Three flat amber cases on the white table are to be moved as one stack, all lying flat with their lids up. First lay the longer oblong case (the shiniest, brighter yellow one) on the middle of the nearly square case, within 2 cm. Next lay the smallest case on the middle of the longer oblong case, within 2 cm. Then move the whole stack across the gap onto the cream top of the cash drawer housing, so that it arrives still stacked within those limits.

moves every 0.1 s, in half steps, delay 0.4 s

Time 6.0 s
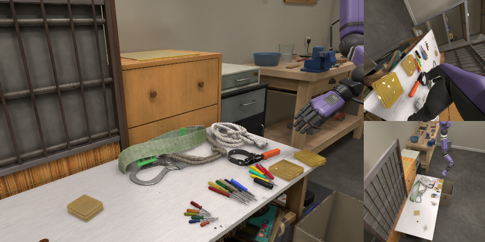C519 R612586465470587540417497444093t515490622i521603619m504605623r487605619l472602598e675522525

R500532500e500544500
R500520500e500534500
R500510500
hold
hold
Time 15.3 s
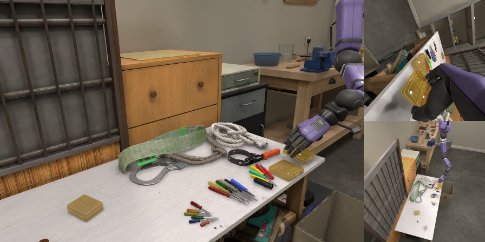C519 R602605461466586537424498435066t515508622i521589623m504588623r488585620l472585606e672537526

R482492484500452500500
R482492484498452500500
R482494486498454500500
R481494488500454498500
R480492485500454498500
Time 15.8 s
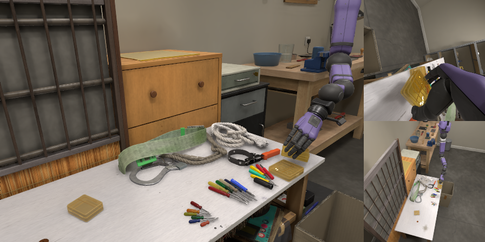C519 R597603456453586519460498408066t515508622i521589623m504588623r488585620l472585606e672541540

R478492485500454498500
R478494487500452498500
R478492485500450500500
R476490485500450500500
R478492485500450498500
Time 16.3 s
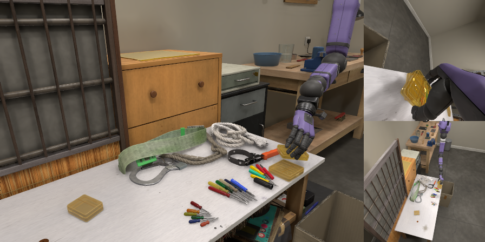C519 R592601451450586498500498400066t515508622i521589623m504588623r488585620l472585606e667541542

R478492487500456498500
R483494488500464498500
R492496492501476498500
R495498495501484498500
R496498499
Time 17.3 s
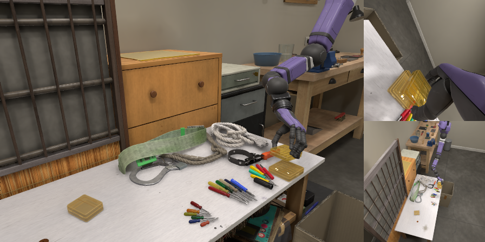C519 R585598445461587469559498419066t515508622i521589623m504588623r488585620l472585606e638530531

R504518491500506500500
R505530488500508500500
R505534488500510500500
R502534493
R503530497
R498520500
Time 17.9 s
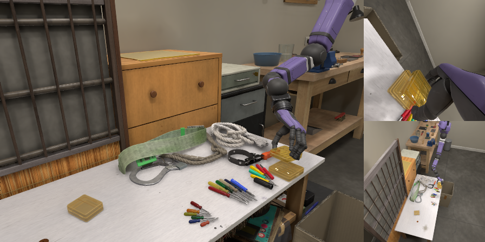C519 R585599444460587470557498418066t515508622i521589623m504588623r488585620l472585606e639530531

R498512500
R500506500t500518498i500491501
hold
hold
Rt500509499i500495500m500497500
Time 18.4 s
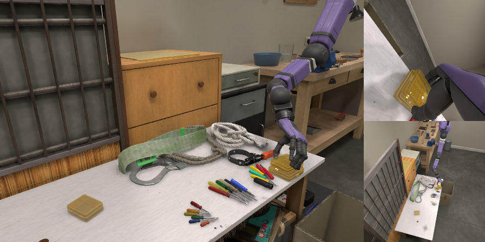C519 R586607443459587471554497416066t516508622i521589623m504588623r488585620l472585606e639529529

Rt501500500i500499500m501500500
Rt500498500i500501500m500502500r500502500l500501500
Rt500497500i500503500m500503500r500503500l500503499
Rt500496500i500503500m500504500r500505500l500504499
Rt500492500i500506499m500507500r500510500l500510496
Rt500489499i501509497m500510500r500511500l500509496
Ri501507498r500509500l500508497
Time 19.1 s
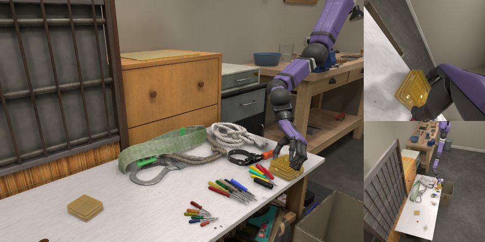C519 R586607443459587471554497416069t516506622i520591622m504590623r488585620l472585606e639529529

Rt500495500r500507500l500505497
hold
Ri500499500
hold
Rt500501500
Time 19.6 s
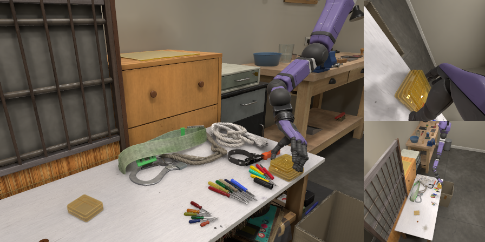C519 R586608443459587472554498416090t515495622i521600620m504600623r488597620l472596602e639529529

hold
R500492500
R500478500
R494464510499506502500
R486452526497516505500
R474456554494530510500
R458466581492546517500
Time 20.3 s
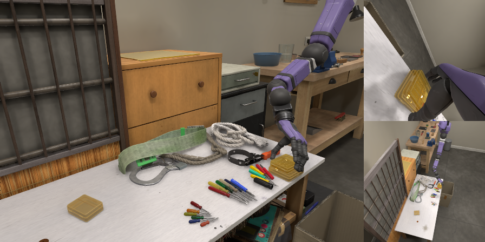C519 R586607443459587471554498416091t515494622i521600620m504601623r487601620l472599600e639529529

R447480600491558521500
R442492607494562524500
R440498606496562526500
R439500604498564525500
R439500602501564527500
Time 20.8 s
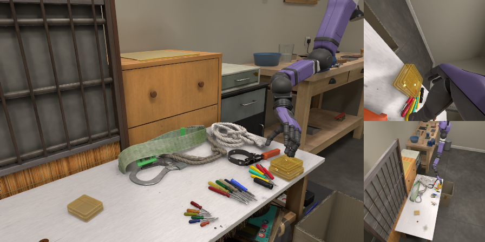C519 R580597452449583477537497407091t515494622i521600620m504601623r487601620l472599600e651536538

R439500600504564526500
R445502594508558523500
R452502580509550518500
R464502561508538515500
R473500540507528511500
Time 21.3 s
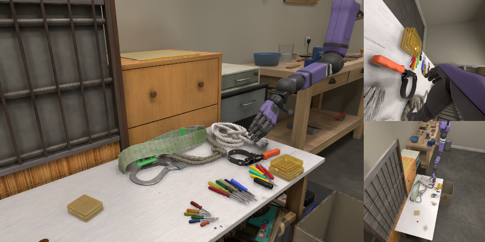C519 R565595479429570508485496401091t515494622i521600620m504601623r487601620l472599600e669541548

R485500522504516507500r500500499
hold
hold
hold
hold
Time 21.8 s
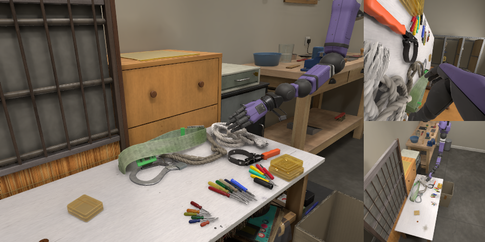C519 R554595499429559539449496414091t515494622i521600620m504601623r487601620l472599600e668541546

hold
B504500500
B510500500
R498500499 B518500500
B526500500
B534500500
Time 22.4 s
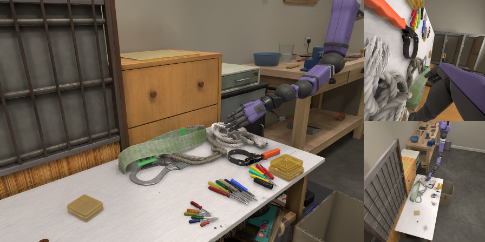C519 R553595500429557541447495415091t515494622i521600620m504601623r487601619l472599600e668541546

B541500500
B547500501
B553500501
B558500500
B563500500
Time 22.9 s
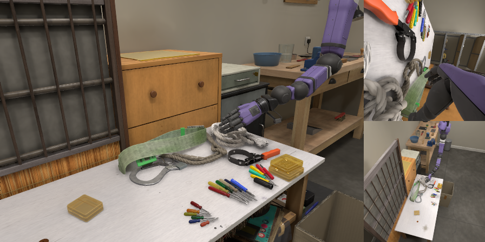C519 R546595494429557541447495415091t515494622i521600620m504601623r487601619l472599600e660541539

B568500500
B572500501
B575500501
B576500501
B577499500
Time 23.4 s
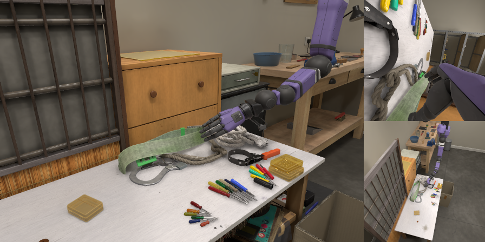C519 R525595476429557541447495415091t515494622i521600620m504601623r487601619l472599600e639541522

B578499500
B578500500
B577500501
B574500501
B572500500
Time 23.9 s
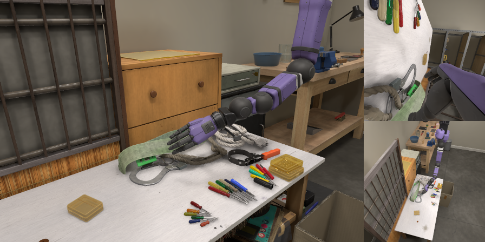C519 R496595452429557541447495415091t515494622i521600620m504601623r487601619l472599600e610541499

B568500500
B564499500
B559499501
B554500500
B548500500
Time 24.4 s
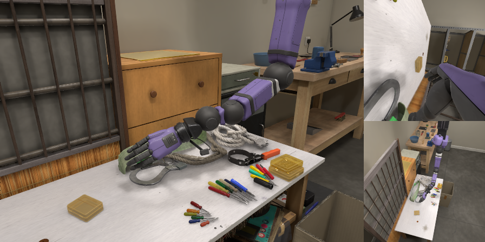C519 R466595428429557541447495415091t515494622i521600620m504601623r487601619l472599600e581541474

B542500500
B535500501
B527500501
B519499500
B511500500
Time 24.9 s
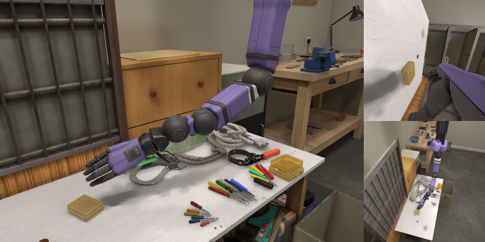C519 R444595409429557541447495415091t515494622i521600620m504601623r487601619l472599600e558541456

hold
hold
hold
hold
hold
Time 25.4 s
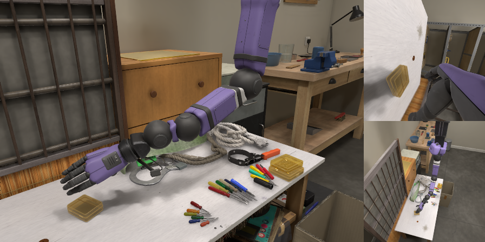C519 R433595401429557541447495415091t515494622i521600620m504601623r487601619l472599600e548541448

hold
hold
R498510499
R496522499
R493536498
R491544498
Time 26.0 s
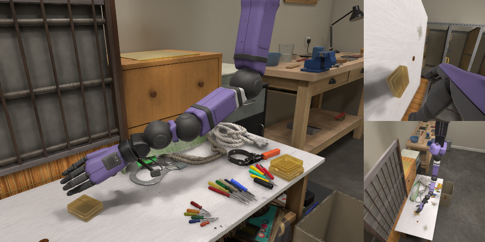C519 R434595401429557541448495415091t515494622i521600620m504601623r487601619l472599600e548541448

R491540498
R494528499
R498514500
hold
hold
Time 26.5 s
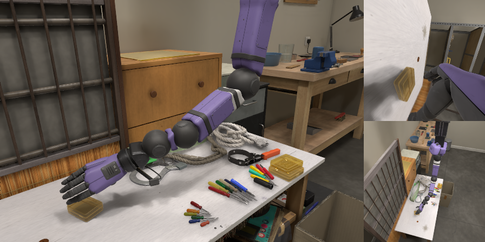C519 R432602400429557541448495415091t515494622i521600620m504601623r487601619l472599600e545540446

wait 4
R500502500t500498500i500502500m500501500r500502500l500501499
R499506496
R497508495i500501500
R494508493
R495510495
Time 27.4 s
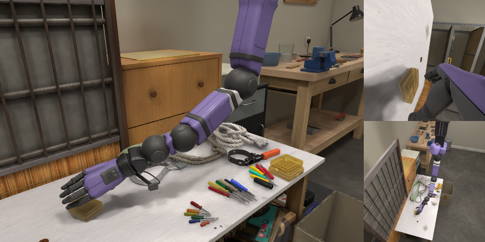C519 R432605400429557541448495415091t515494622i521600620m504601623r487601619l472599600e543540444

R497510495500498500500
R497510495
R498512499
R500512498
R500512498
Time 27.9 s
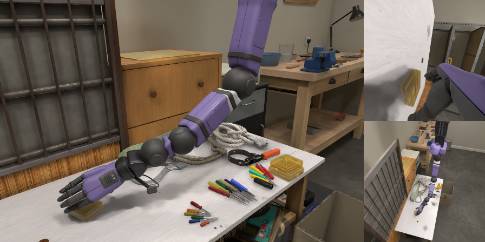C519 R431607399429557541448495415093t515492622i521601620m504602623r487603619l472600599e541539443

R500512498
R498512500
R500512500
R500512500
R500512500
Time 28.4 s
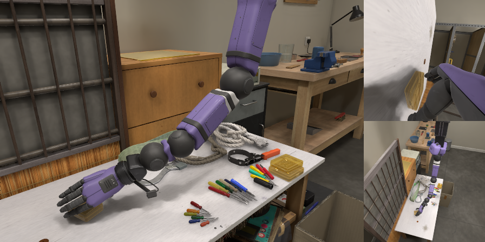C519 R431610398428557540448495415093t515492622i521601620m504602623r487603619l472600599e540539441

hold
hold
hold
Rt500505500i500495502m500494500r500493500l500496502
Rt500512500i500489503m500488500r500487500l500491504
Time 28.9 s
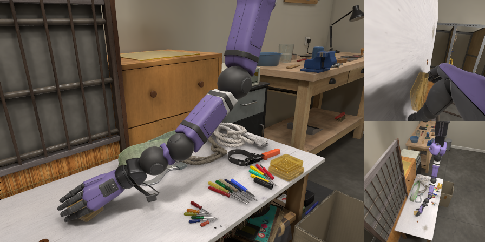C519 R430613398428557540448495415093t515492622i521601620m504602623r487603619l472600599e538538440

Ri500489503m500488500r500487500
Rt500511500i500488502m500488500r500487500l500493503
Rt500511500i500488501m500489500r500489500l500495502
Rt500510500i500494500m500495500r500494500l500494502
Rt500499500i500501500m500495500r500496500l500493502
Rt500501500i500499500m500499500r500497500l500494502
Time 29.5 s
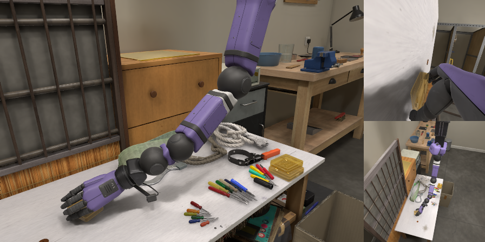C519 R430613399428557540448495415076t515501622i521592622m504592623r487592619l472593603e538538440

Rt500508500i499494501m500497500
Rt501517498i499490500m500496499
Rt501517498
Rt502520497i500489499m500492499r500496500l501496501
Ri500488499m500491499
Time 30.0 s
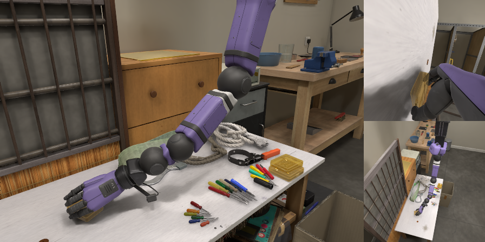C519 R430613399428557540448495415064t515506622i521586623m504584623r487582619l472584606e538538440

Rt501517498i500488500
hold
hold
R502494500
R502484500
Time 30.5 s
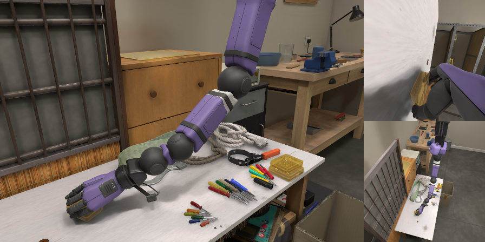C519 R430613399428557540448495415059t515509622i521583623m504584623r487578619l473579607e538538440

R515474494500492500500
R531468484500482500500
R561466471500470500500
R584466457500458500500
R599468451500448500500
R601474451500446500500
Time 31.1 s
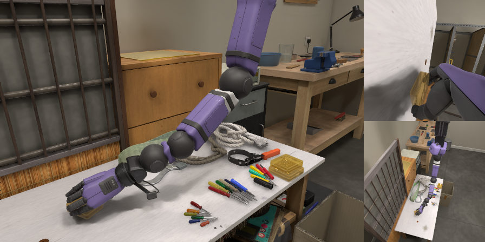C519 R431610398428557539450495414059t516509623i521583623m504584623r488577619l473578607e540539442

R597476450500444500500
R594478448500444500500
R593478451500444500500t500518497
R591480451500446500500
R587478452498446500500
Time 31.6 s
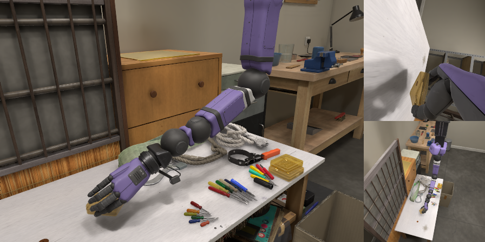C519 R451602387419557511483496401059t516509623i521583623m504584623r488577619l473578607e557542455

R585480452498446499500
R574482459500452498500
R559486465500460500500
R543490475500470500500
R529494483500480498500
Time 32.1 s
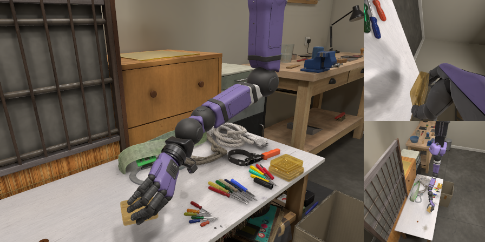C519 R475596373422557473530496405059t516509623i521583623m504584623r488577619l473578607e565542460

R514496490500490498500
R505498495t499518497
R501500498500498500500
R500500500
hold
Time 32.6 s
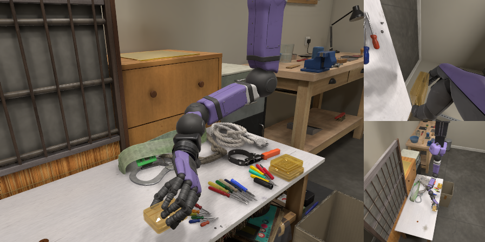C519 R490593365434557451558496418059t516509623i521583623m504584623r488577619l473578607e563542458

hold
B499500500
B494500500
B486500500
B476500500
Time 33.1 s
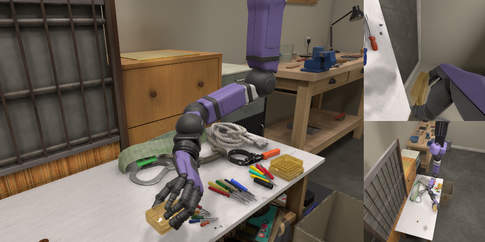C519 R490592364436557449559496420059t515509623i521583623m504584623r488577619l473578607e562542458

B467500500
B459500500
B452500500
B445501499
B438501499
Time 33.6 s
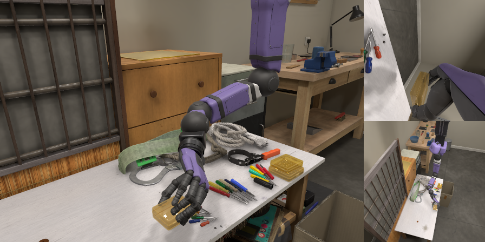C519 R495592368436557449559496420059t515509623i521583623m504584623r488577619l473578607e566542461

B433500499
B429500500
B426501500
B424501500
B424500499
